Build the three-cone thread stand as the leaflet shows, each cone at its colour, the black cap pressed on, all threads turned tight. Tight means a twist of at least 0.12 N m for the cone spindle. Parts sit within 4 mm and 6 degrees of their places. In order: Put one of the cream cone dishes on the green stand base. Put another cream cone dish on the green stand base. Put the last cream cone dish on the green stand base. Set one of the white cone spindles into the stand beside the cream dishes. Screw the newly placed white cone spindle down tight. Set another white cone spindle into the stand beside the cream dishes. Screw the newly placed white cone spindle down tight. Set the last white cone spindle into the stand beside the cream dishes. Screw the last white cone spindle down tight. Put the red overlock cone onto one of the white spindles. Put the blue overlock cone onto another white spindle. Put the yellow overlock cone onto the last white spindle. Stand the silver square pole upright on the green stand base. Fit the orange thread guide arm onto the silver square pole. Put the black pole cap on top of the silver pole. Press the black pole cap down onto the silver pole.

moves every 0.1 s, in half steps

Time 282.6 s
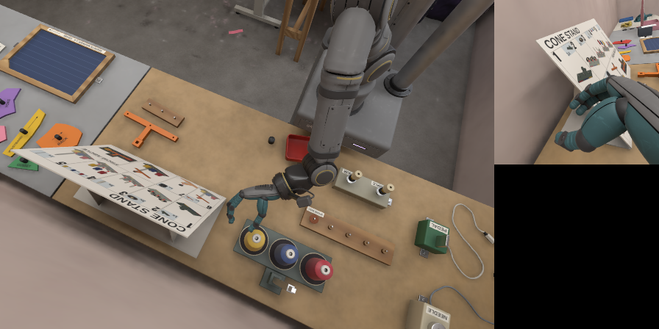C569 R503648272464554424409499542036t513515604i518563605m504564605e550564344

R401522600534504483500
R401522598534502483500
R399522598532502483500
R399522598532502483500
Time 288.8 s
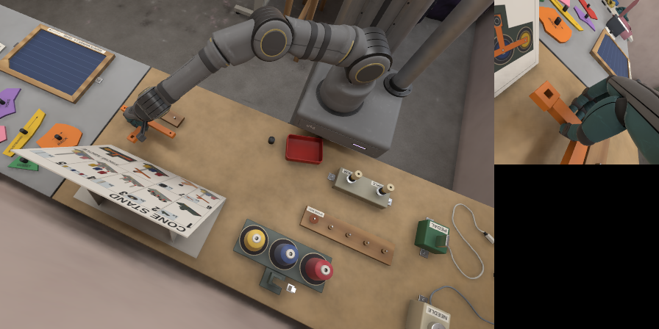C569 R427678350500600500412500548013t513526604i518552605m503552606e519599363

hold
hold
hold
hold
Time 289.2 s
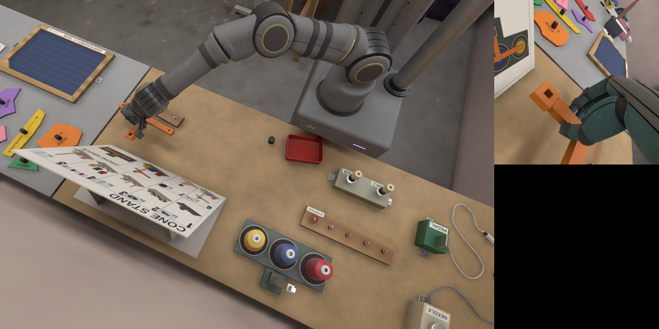C569 R427675350500600500412500548013t513526604i518552605m503552606e520597363

B500501500
B500509500
B500523501
B500538502
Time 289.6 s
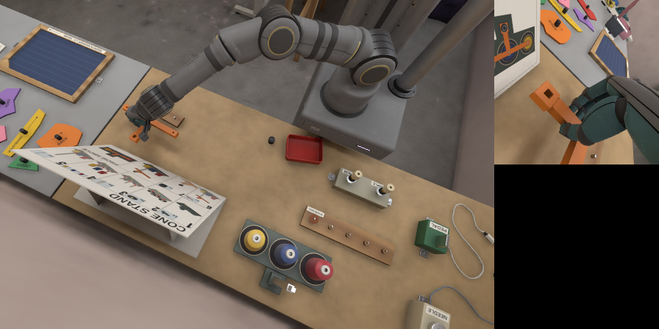C569 R432675347500600500412500548013t513526604i518552605m503552606e523597362

B499549502
B499555502
B500555502
B500548501
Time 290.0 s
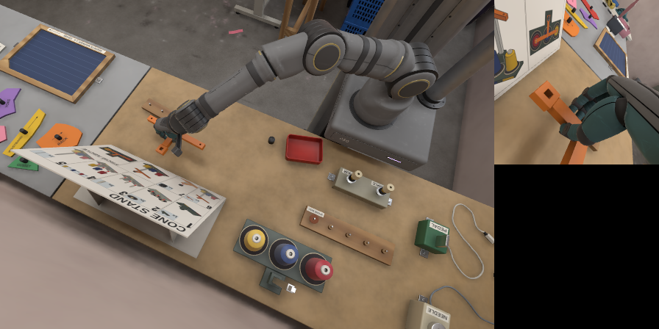C569 R451675338500600500412500547013t513526604i518552605m503552606e544597352

B500537501
B499521501
hold
hold
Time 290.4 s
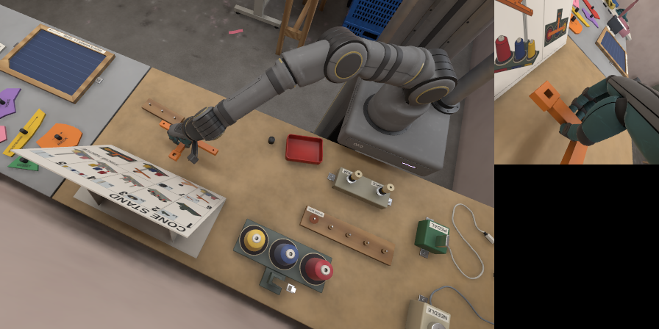C569 R461675333500600500412500547013t513526604i518552605m503552606e554597348

hold
Rt500513496m500493496
hold
hold
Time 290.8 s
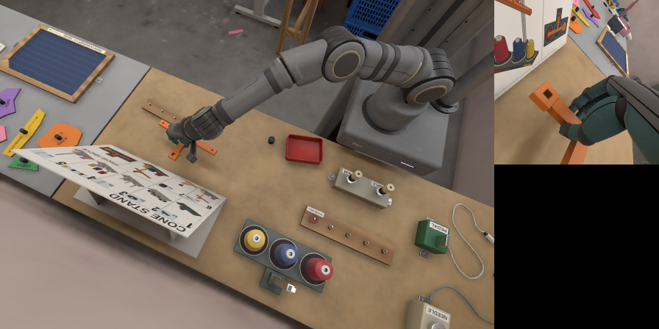C569 R461675334500600500412500547013t513526604i518552605m503551605e553597348

hold
R509480487
R521460472
R542442448
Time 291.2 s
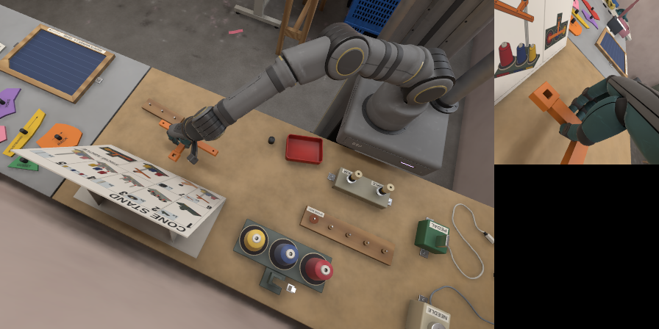C569 R462671331500600500412500547013t513526604i518552605m503551605e554595348

R562434426500498500500
R574432411
R581430404
R581430402500498498500
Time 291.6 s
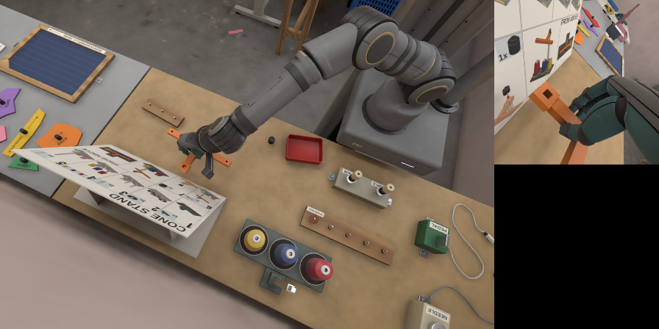C569 R474661317499600499411500546013t513526604i518552605m503551605e560583344

R581430400
R581432400500498498500
R583432400
R583432400500498500500
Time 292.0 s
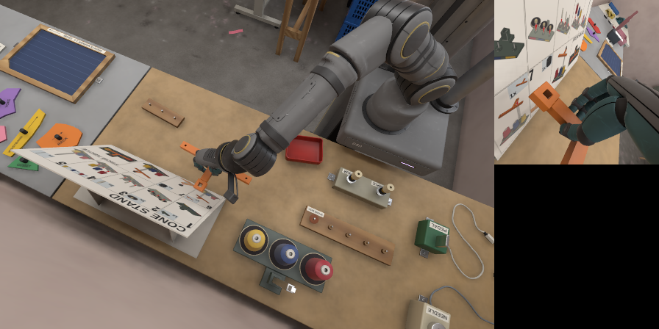C569 R487650301500600500411500545013t513526604i518552605m503551605e567575339

R581432400
R581432400500498500500
R581430400502498498500
R581430400
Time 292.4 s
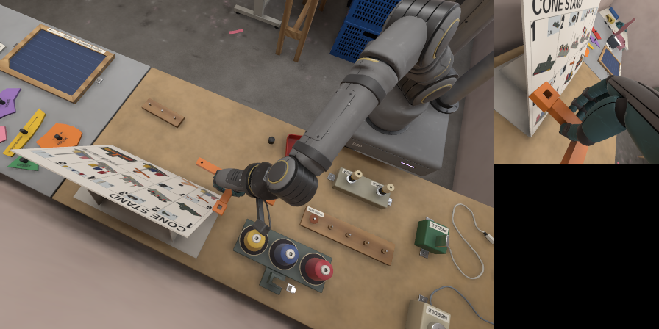C569 R500639285500600500410500544013t513526604i518552605m503551605e573570334

R581432400500498498500
R581432400500498500500
R581432402500498500500
R581432400
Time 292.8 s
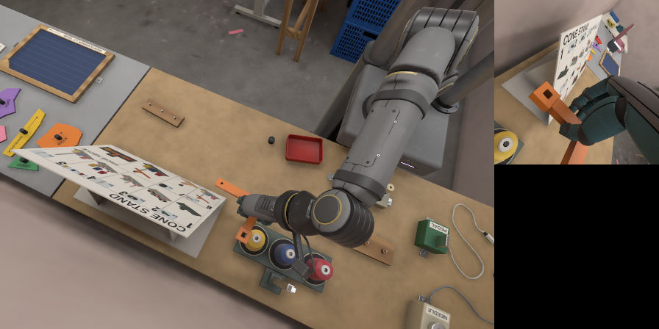C569 R513628269500600500410500544013t513526604i518552605m503551605e578570328

R581432402500498500500i499492497m501494498
R581432404500498500500
R576440409
R562464426500498498500
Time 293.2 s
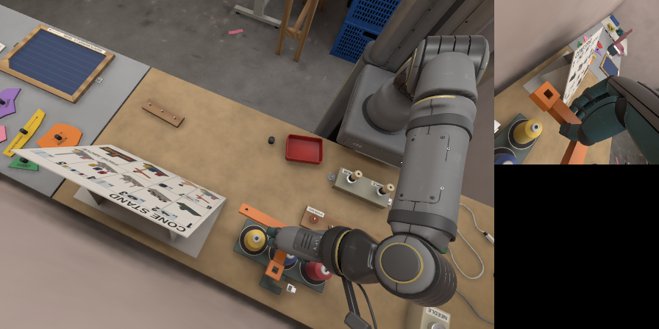C569 R525617254500600500410500543013t513526604i517552605m504552605e581573318

R544490446
R523504470
hold
hold
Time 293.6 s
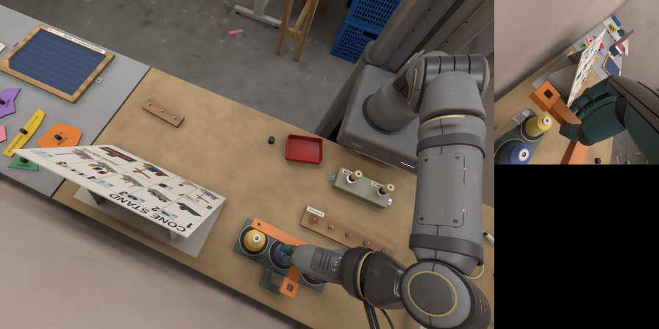C569 R530617248500600500409500542013t513526604i517552605m504552605e583576313

R500500500
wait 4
R498500502
hold
hold
hold
R506508497502496500500
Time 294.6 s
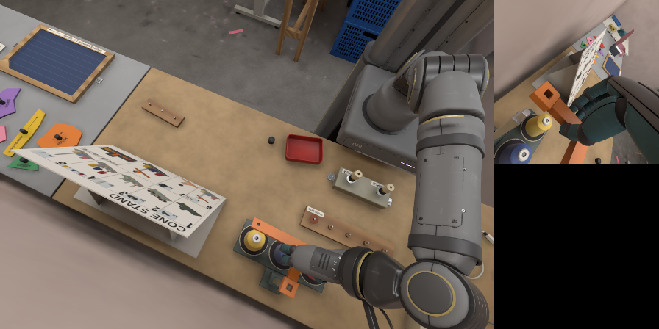C569 R530617248500600500409500542013t513526604i517552605m504552605e583576313

R515516494504494500500
R519522490504494498500
R517522492504496498500
R511520493
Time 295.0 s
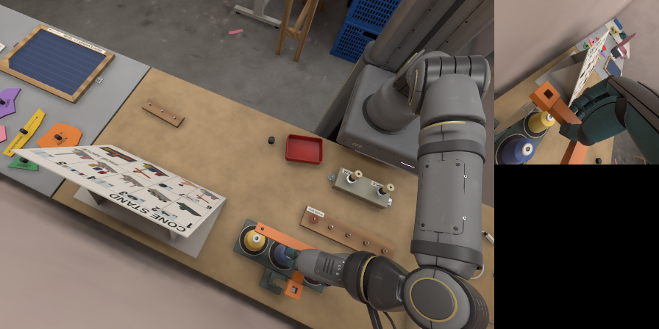C569 R532621247501600503408500539013t513526604i517552605m504552605e583576312

R504518496502498500500
R502518498
R500520500
R500524502
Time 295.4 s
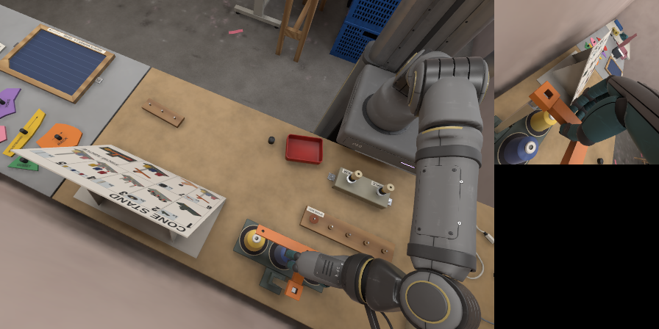C569 R533624247501600503408499539013t513526604i517552605m504552605e583577312

R500528502
R500528502
R498522500
R498514500t499513496i500493498
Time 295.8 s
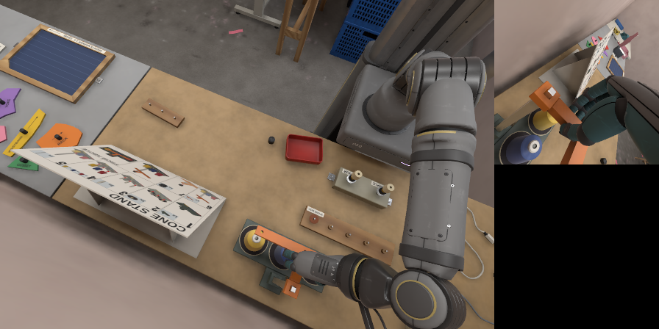C569 R533628247501600503408499539013t513526604i517552605m504552605e583577312

hold
hold
hold
Rt500510497i500494498m500495498
Rt500503499i500498499m500498499
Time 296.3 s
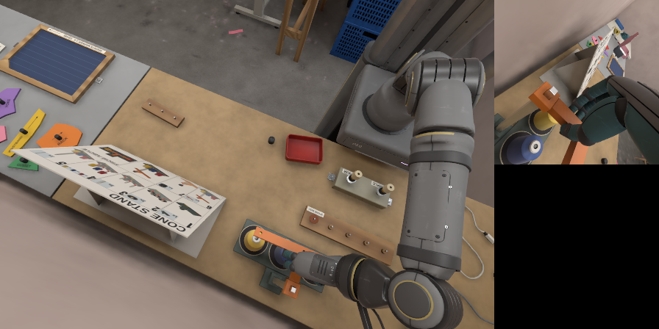C569 R533629247501600503408499539013t513526604i518552605m504552606e582577312

Rt500499500i500501500m500501500
Rt500499500i500502500
Rt500499500i500502500m500502500
R500494502t500498500i500503500m500503500
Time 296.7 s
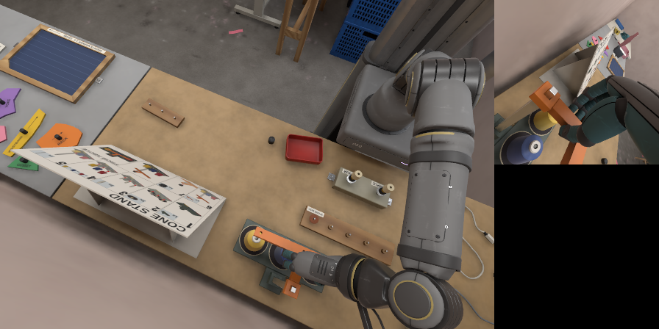C569 R533629247501600503408499539017t513524604i518554605m503554606e582577312

R500474502t500494500i500506500m500507500
R499450506t500491500i500509501m500510500
R499434526500506500500
R500438552500512500500
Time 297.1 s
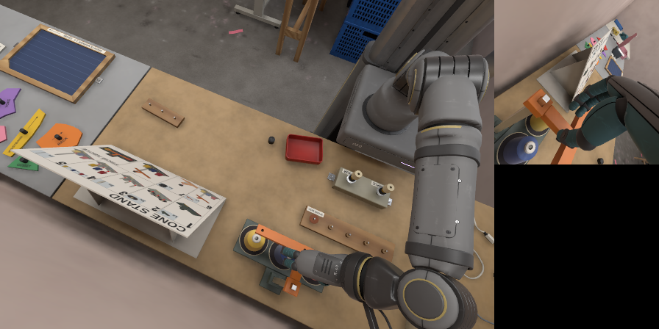C569 R533623248501600503408499539033t513517605i518562606m503562606e583576313

R497474582498520500500i500502500
R497520604498524500500
R498556616500528500500
R497572620500530500500
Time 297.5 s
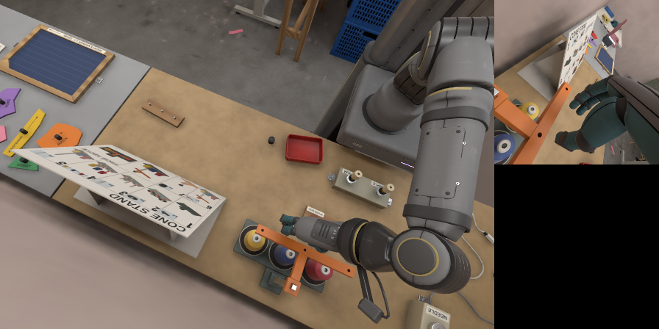C569 R532623262500600502413499550036t512515604i518564606m503564606e584567323

R499578621500530500500
R497578620500530500500
R499580621500528500500
R497578620500528500500
